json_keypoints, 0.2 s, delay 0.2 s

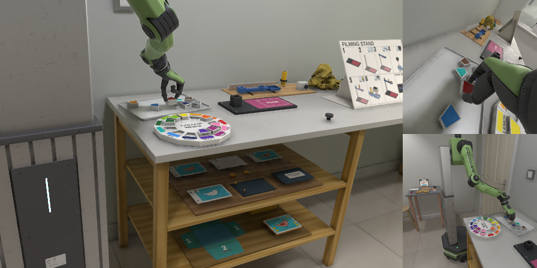R 347 -564 52, 13 1 -99, 4 -100 0, 17, tips 15 23 124, 16 68 125, 6 44 67, -10 40 59. Base. Camera -940 90 488, 78 -49 -38, -51 -86 6
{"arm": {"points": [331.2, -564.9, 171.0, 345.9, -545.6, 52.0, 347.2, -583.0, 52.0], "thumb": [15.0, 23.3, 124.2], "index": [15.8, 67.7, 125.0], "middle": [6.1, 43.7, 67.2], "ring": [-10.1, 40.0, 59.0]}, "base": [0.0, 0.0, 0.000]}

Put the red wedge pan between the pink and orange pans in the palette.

{"arm": {"points": [253.8, -575.9, 194.4, 271.8, -571.3, 75.3, 272.2, -593.7, 76.6], "thumb": [16.1, 37.1, 121.2], "index": [17.3, 54.8, 121.4], "middle": [6.1, 43.7, 63.7], "ring": [-10.1, 41.0, 56.9]}}
